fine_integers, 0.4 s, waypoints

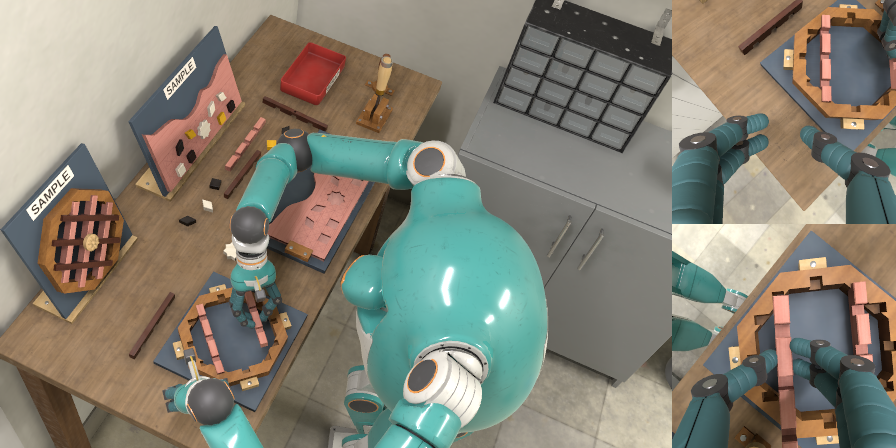R 360 8 79, -13 30 -94, 93 38 -1, 10, tips 0 -14 145, 12 14 146, -12 14 147. L 454 204 122, 22 -44 -87, -91 -42 -1, 30, tips 0 25 146, 12 -23 146, -12 -23 146. Base. Camera 311 788 1462, -6 -60 -80, -99 -7 12
35955,826,7915,-15927,-23591,-2549,1026,0,-1368,14511,1152,1360,14630,-1151,1375,14659,45365,20424,12183,23653,-15119,6330,3008,0,2457,14586,1152,-2265,14607,-1152,-2258,14649,0,0,0

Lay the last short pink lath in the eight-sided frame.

34235,2270,6458,-15392,-23907,-2456,0,0,-500,14144,1152,578,14364,-1151,591,14373,45353,20422,12207,23649,-15117,6333,3019,0,2467,14584,1151,-2275,14601,-1151,-2280,14651,-1,5,1
